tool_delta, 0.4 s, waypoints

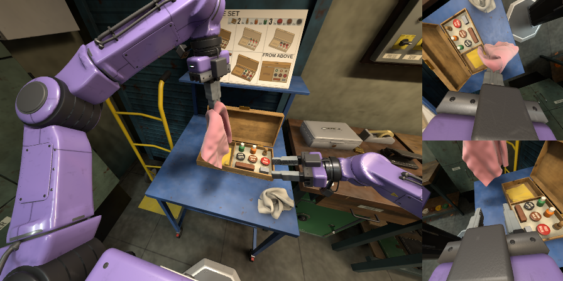R 212 383 271, -86 39 31, 34 0 94, 47. L 9 202 363, 14 99 -10, -77 5 -64, 2. Base. Camera 1411, 0 69 72, 100 0 0

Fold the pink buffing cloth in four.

R499499500 L500498505498501537501 B499500500
